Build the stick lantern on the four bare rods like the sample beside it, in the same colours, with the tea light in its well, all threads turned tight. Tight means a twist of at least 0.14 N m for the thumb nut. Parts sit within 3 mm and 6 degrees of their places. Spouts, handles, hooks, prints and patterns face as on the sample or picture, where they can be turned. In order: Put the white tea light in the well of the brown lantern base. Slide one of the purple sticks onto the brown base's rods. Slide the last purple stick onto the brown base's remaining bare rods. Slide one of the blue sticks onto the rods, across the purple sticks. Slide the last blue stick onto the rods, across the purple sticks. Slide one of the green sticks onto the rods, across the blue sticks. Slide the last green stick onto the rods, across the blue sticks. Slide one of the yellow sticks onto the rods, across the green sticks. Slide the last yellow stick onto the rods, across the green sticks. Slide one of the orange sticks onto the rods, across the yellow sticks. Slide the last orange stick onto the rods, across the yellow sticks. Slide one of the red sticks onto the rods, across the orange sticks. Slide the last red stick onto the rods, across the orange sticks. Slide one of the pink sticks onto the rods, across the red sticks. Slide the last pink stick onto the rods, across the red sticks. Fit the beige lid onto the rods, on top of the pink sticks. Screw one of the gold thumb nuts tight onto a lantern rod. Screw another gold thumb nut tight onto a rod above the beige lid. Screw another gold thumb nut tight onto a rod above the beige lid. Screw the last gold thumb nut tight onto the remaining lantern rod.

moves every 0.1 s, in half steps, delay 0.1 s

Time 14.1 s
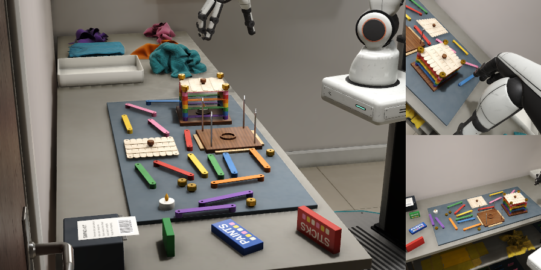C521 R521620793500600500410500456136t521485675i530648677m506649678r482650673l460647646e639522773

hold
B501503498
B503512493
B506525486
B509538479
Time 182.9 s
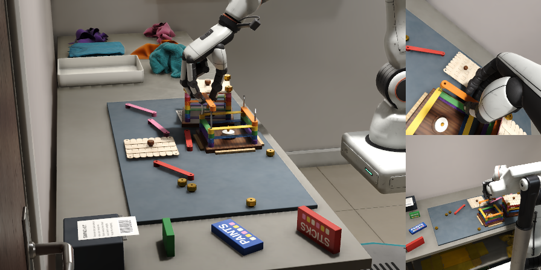C521 R502642695506600501403506477012t521549676i534582678m509582678r485561580l469559573e630551713

R500508500
R502508501
hold
hold
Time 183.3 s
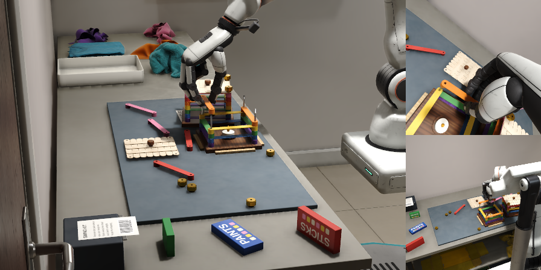C521 R502644695506600501403506477012t521549676i534582678m509582678r485561580l469559573e629551713

hold
hold
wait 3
R502518501
R500538503
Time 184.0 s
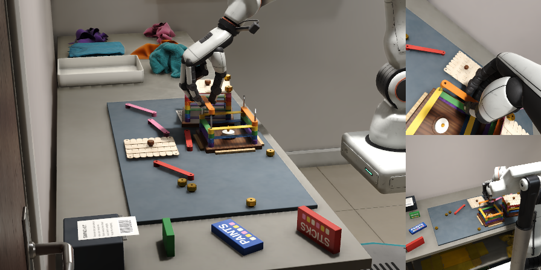C521 R501645695505600501403505477012t521549676i534582678m509582678r485561580l469559573e629551713

R502548501
R502542501
R502526501
hold
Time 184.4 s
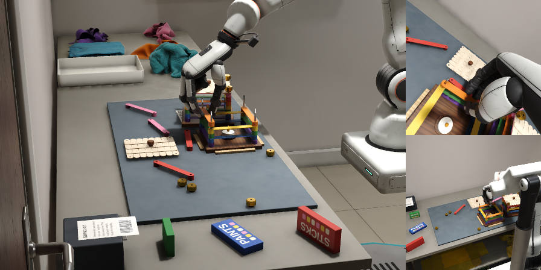C521 R501654695506600501403506477012t521549676i534583678m509582678r485561580l469559573e626552713

hold
hold
R502500501t500507498i499497499m500496498
Rt500502500i500499500m500499500
R502502501t500499500i500501500m500501500
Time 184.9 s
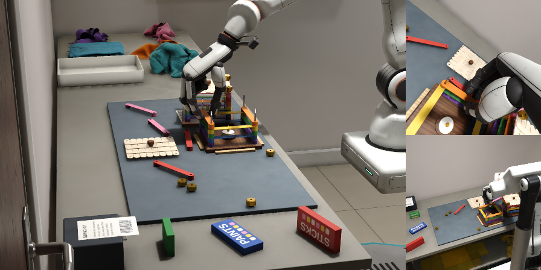C521 R501655695506600501403506477012t521549677i534583678m509582678r485561580l469559573e626552713

Rt500499500i500501500m500501500
Rt500498500i500502500m500502500
R502498501t500498500i500503500m500503500
R500494500t500494500i500506500m500507500r500499502l500499502
R500490500t500496500i500506500l500500504
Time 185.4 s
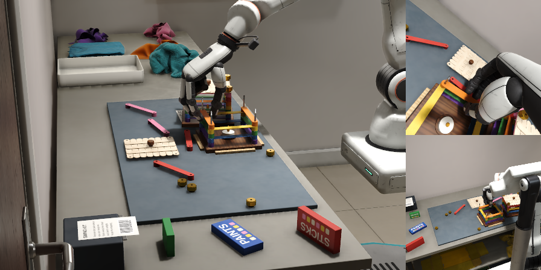C521 R502655695506600501403506477018t521546677i534585678m509584678r485561580l469559573e626552713

R501480496r500497508l501497507
R498470489500496500500t501500500r500498506l501499504
R486460468499488502500m500501500r500499504l501498507
R477458444499482502500r501498505l501498504
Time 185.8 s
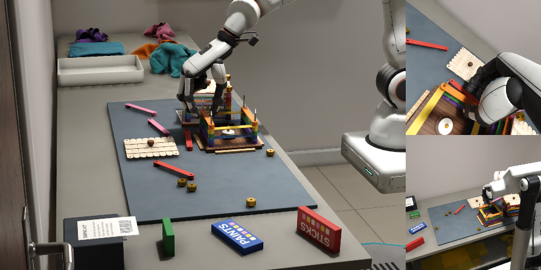C521 R501651694505600501403505476027t521542677i534591678m509590678r486558586l469557579e626552713

R468472418499474502500l501498504
R460494402499468502500r500499504l501500502
R457520397499466502500r500500503l501500502
R460540399498466503500
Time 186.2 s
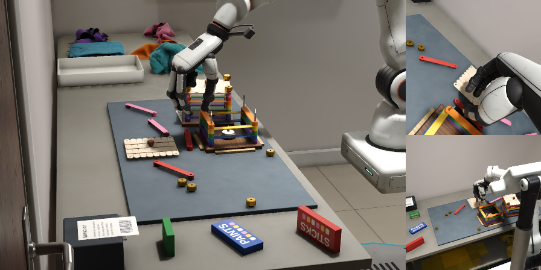C521 R494646677504600502409505459028t521542677i534591678m509591678r486556591l469555583e618554710

R460552402495466504500r500501502
R461558405495468504500
R463560411498470503500
R469556420498474503500
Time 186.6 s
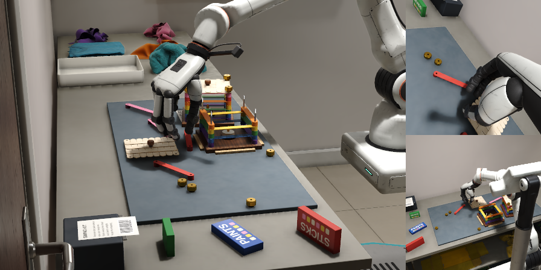C521 R485656656503600502422504437028t521542677i534591678m509591678r486557594l470555585e602560704

R478542445495482504500
R488528469495490504500
R497512488
R500504497
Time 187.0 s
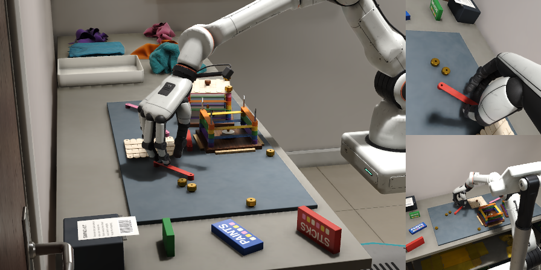C521 R479666643502600502432503426028t521542677i534591678m509591678r486557594l470555585e591568699

hold
hold
R500510503500500500500
R502522501
